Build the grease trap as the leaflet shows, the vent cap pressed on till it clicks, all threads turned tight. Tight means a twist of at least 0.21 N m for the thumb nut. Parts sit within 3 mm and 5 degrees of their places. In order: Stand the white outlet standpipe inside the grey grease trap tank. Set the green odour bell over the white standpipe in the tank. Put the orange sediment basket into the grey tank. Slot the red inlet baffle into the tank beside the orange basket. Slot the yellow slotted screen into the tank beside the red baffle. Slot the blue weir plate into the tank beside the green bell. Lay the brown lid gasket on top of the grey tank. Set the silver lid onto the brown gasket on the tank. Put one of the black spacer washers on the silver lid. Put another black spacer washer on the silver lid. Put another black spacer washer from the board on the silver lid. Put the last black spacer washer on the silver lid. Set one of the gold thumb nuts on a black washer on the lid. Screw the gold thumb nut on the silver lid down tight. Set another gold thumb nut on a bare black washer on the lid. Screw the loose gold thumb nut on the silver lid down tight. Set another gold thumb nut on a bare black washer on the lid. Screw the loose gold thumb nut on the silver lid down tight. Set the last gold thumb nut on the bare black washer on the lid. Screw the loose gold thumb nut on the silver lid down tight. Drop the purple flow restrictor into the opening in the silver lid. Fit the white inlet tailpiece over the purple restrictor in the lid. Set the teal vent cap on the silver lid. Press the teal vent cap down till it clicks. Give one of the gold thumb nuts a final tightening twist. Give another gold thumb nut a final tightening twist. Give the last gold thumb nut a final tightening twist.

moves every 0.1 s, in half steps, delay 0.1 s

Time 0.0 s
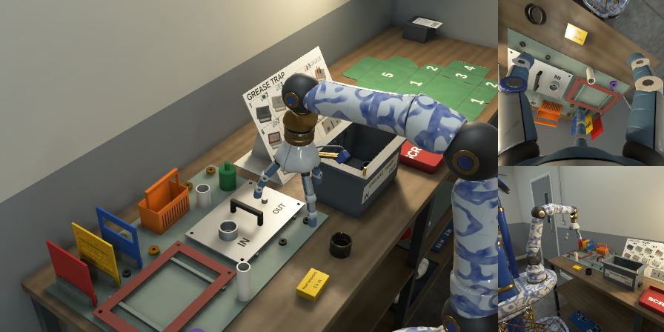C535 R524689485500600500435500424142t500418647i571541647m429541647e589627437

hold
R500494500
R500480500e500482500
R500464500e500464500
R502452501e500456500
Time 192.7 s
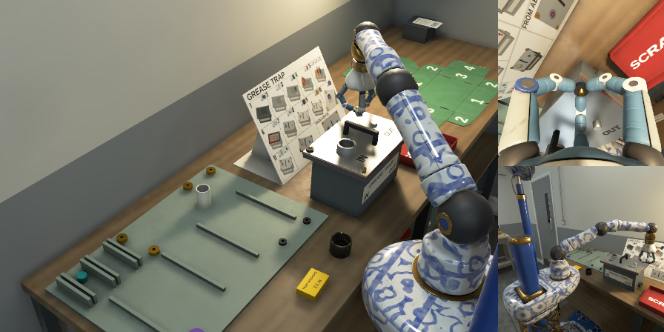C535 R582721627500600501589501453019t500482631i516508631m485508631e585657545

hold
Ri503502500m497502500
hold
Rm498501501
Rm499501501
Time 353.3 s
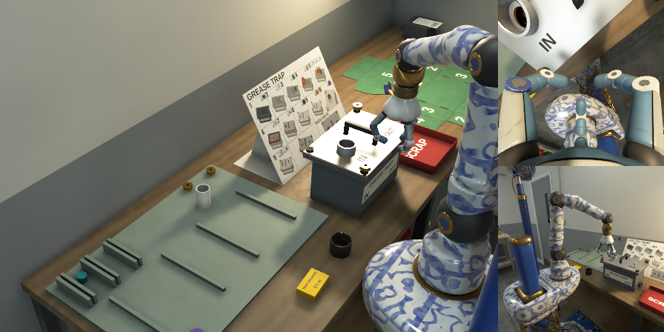C535 R592702554500600500595500469046t500469634i527515635m473516635e609609480

R409498493510492508500t500487511i512507510m488507510
R399498492511492509500t500491506i507504505m493504505
R394500491511492509500t500494502
R394500491511490509500t500498499
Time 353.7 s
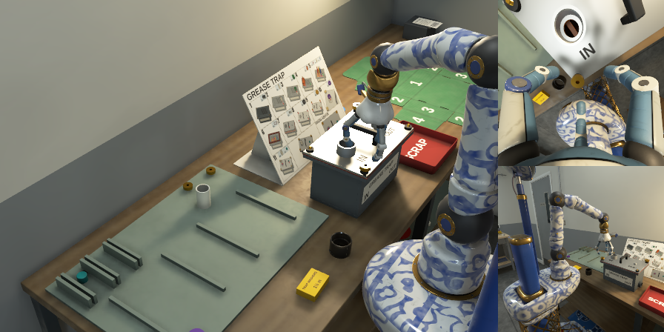C535 R572702553495600508597507475077t500454647i541524646m459524646e608609480

R396500495511490509500t500498500
R396500502513492508500
R395500510513492508500
R394500520514490510500
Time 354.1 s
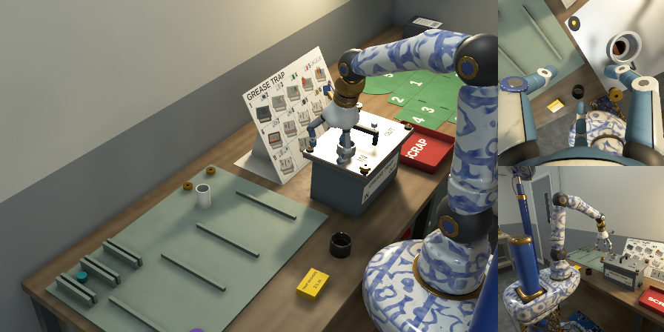C535 R549702553489598516597514482080t500452647i541524646m459524647e604609483

R399500529514490510500
R402500537515492507500
R403500539515492507500
R400500538516490509500
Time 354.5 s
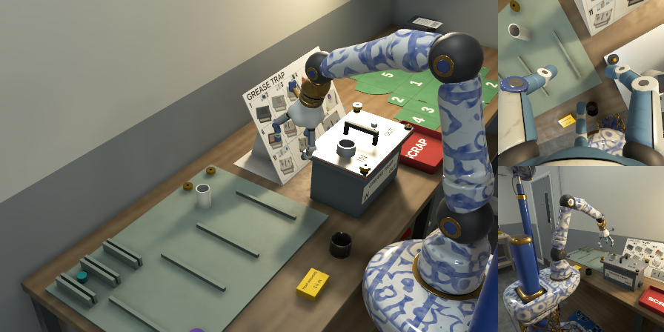C535 R527702559483595525598519490080t500452647i541524646m459524647e594612491

R401500540517490507500
R402500542517492507500
R401500540517492507500
R403500539517490507500
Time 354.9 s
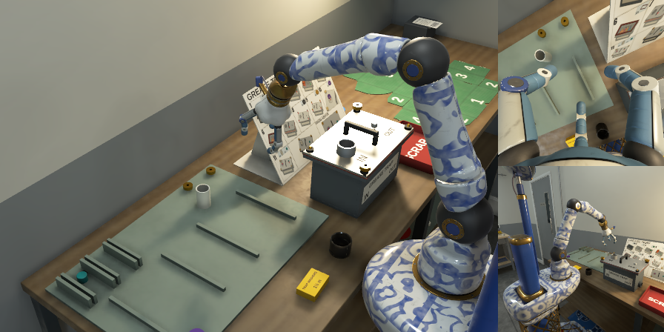C535 R506702568477591534597525499080t500452647i541524646m459524647e582617498

R401500540516490509500
R402500542516492509500
R403502543517492507500e443550530
R404502540517490507500
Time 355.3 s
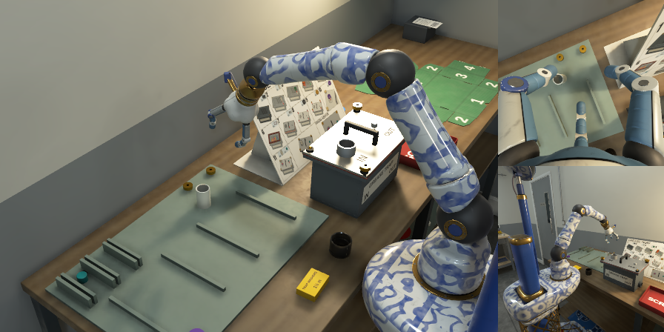C535 R484702576470586542595529509080t500452647i541524646m459524647e569626504

R405502542517490507500
R411514548515492507500
R423532554515492507500
R455558558512494506500
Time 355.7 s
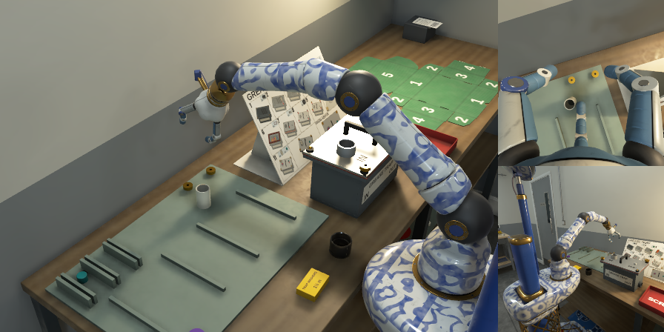C535 R464704585464580548593531518080t500452647i541524646m459524647e556641511

R487578558
R509588558504500502500
R517592556
R521592551
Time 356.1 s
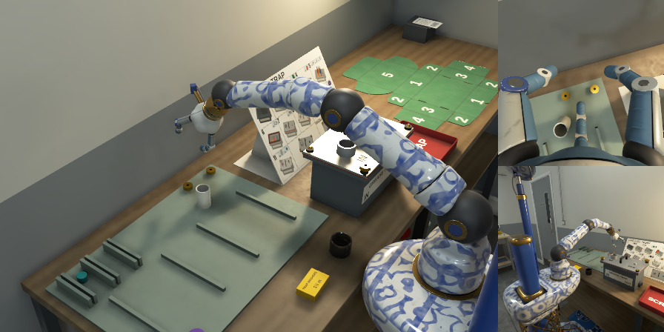C535 R461721597462577551592532521080t500452647i541524646m459524647e550655518

R522588548
R516578533
R507562517
R501532504
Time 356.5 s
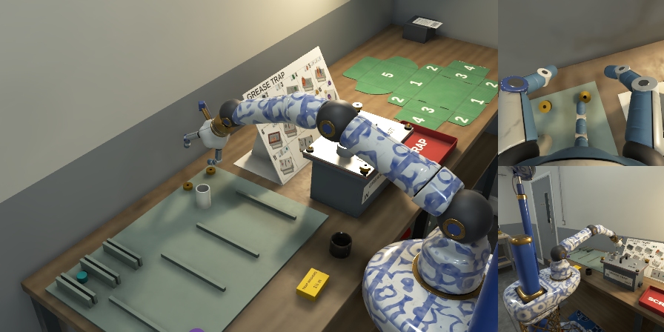C535 R464739606461577551592532521080t500452647i541524646m459524647e549666524

hold
hold
hold
R500500500
R501502504
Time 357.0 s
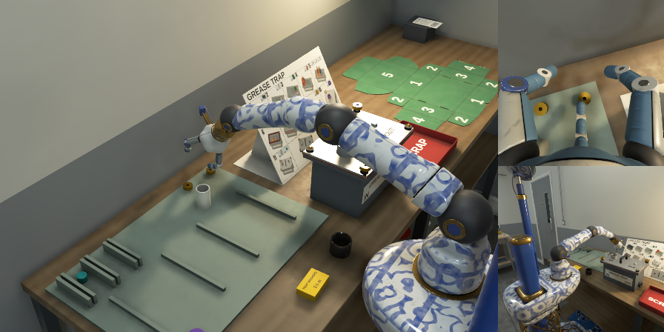C535 R464742606461577551592532521080t500452647i541524646m459524647e548668525

R500502510
R498504511
R500504510502498499500
R500504510
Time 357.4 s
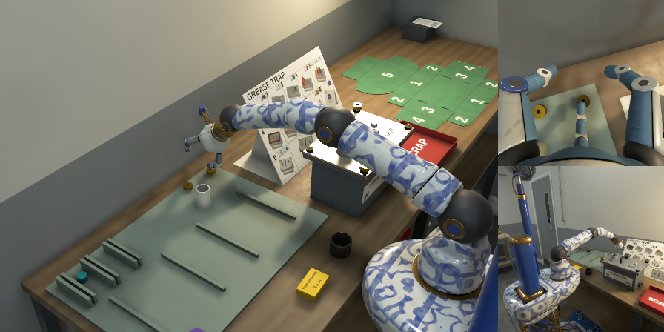C535 R464743608461577551592532521080t500452647i541524646m459524647e548670526

R500504510
R500506510
R499504508
R499504508
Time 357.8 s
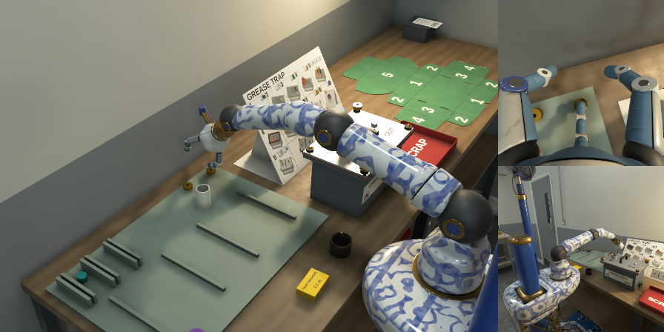C535 R464744610461577551592532522080t500452647i541524646m459524647e548674527

R499508506
R500508503
R500508500
R500508500
